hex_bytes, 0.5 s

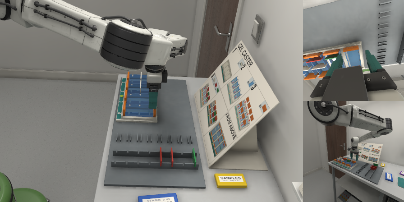R 33 611 903, 0 100 -1, 0 -1 -100, 72. Base. Camera 707, 3 57 82, 100 -5 0

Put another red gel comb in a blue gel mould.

8A8DCF80A8008008003C4800800800
